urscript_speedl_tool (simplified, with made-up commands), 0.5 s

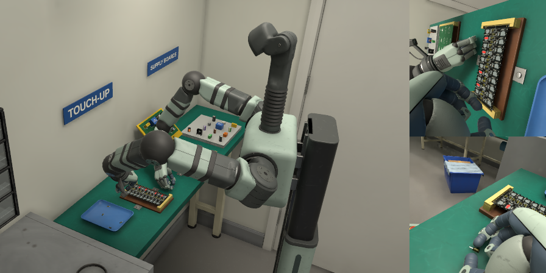R -35 1049 1427, 57 81 -11, -20 1 -98, 4, tips 14 27 91, 15 51 92, 6 36 62, -8 34 55. L -206 972 1284, -34 92 21, -66 -7 -75, 4, tips 14 -27 91, 15 -51 92, 5 -37 62, -8 -34 55. Base. Camera 1049, 4 49 87, 100 -8 0

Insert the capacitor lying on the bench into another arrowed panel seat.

right: speedl(in_tool([-0.008, 0.009, -0.004, 0.00, 0.00, 0.00]), a=5)
right: rq_move(241)
right: set_thumb([0.000, 0.000, 0.000])
right: set_index([0.000, 0.000, 0.000])
right: set_middle([0.000, 0.000, 0.000])
right: set_ring([0.000, 0.000, 0.000])
left: speedl(in_tool([0.000, 0.000, 0.000, 0.00, 0.00, 0.00]), a=5)
left: rq_move(242)
left: set_thumb([0.000, 0.000, 0.000])
left: set_index([0.000, 0.000, 0.000])
left: set_middle([0.000, 0.000, 0.000])
left: set_ring([0.000, 0.000, 0.000])
set_base([0.000, 0.000, 0.000])
